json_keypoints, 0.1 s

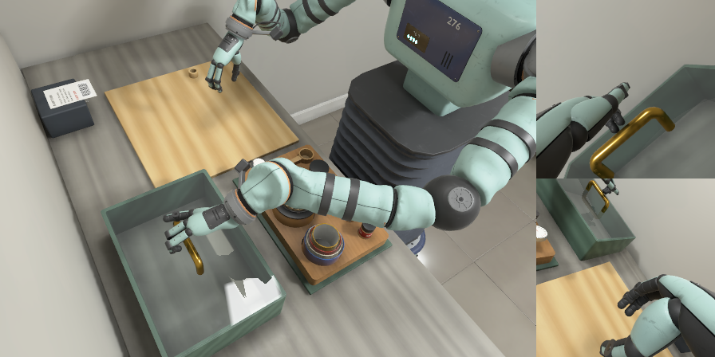R 464 -253 927, 0 0 -100, 97 25 0, 41, tips 12 12 105, 20 66 105, 6 66 105. L 712 76 881, 30 -14 -94, -95 0 -31, 0, tips 54 -80 67, 19 -68 88, 4 -71 94. Base. Camera 815 417 1529, -37 -49 -79, -85 53 8
{"right": {"points": [464.2, -252.2, 1046.6, 434.4, -260.3, 926.7, 493.5, -245.1, 926.6], "thumb": [12.1, 12.3, 104.5], "index": [20.3, 65.6, 105.1], "middle": [5.5, 66.2, 105.2]}, "left": {"points": [675.1, 93.0, 993.7, 702.1, 76.0, 877.6, 721.2, 76.0, 883.7], "thumb": [54.4, -80.3, 66.7], "index": [19.1, -67.8, 88.5], "middle": [4.0, -71.1, 93.7]}, "base": [0.0, 0.0, 0.000]}

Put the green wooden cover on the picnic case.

{"right": {"points": [464.0, -252.1, 1046.6, 434.2, -260.3, 926.7, 493.3, -245.1, 926.5], "thumb": [12.2, 12.3, 104.5], "index": [20.3, 65.3, 105.1], "middle": [5.5, 65.4, 105.1]}, "left": {"points": [676.4, 91.0, 975.8, 703.7, 73.9, 859.7, 722.7, 73.9, 865.9], "thumb": [54.8, -79.7, 66.7], "index": [19.1, -67.7, 88.4], "middle": [3.9, -71.0, 93.8]}, "base": [0.0, 0.1, 0.000]}
